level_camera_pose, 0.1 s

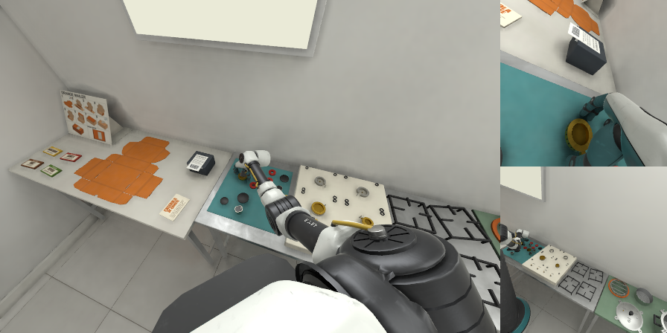R -43 735 573, 0 100 1, -78 0 63, 66, tips 15 6 125, 24 88 126, 6 87 126, -10 40 66, -22 39 59. Base. Head -26 49. Camera 760, 0 75 66, 100 0 0
R489684393500600501422500563066t500500500i500500500m500500500r500500500l500500500 B500500500 E500500

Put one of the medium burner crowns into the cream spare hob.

R489684393500600501422500563061t500505500i500497500m500495500
